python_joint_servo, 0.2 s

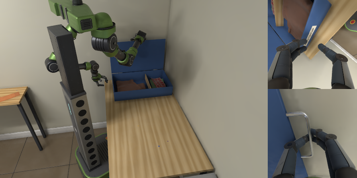R joints -33 43 67 24 -70 -32, 689 316 1282, 42 90 -7, 3 7 100, 0, tips 0 -5 143, 12 -1 145, -12 0 145. L joints -3 -49 128 0 -82 3, 231 218 940, 60 0 -80, -80 1 -60, 30, tips 0 24 145, 12 -23 146, -12 -23 147. Torso joints 797. Base. Camera -366 -1204 1963, 45 68 -59, 83 -56 -1
right.servo_j([-0.580, 0.746, 1.171, 0.416, -1.228, -0.555])
right.gripper.move(0.000)
right.move_thumb(0.000, -0.005, 0.143)
right.move_index(0.012, -0.001, 0.145)
right.move_middle(-0.012, 0.000, 0.145)
left.servo_j([-0.057, -0.852, 2.231, -0.003, -1.429, 0.050])
left.gripper.move(0.030)
left.move_thumb(0.000, 0.024, 0.145)
left.move_index(0.012, -0.023, 0.146)
left.move_middle(-0.012, -0.023, 0.147)
torso.move(0.797)
base.move(0.000, 0.000, 0.000)

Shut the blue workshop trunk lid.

right.servo_j([-0.579, 0.755, 1.199, 0.366, -1.326, -0.532])
right.move_thumb(0.000, 0.005, 0.138)
right.move_index(0.012, -0.009, 0.141)
right.move_middle(-0.012, -0.008, 0.140)
left.servo_j([-0.059, -0.852, 2.232, -0.003, -1.429, 0.053])
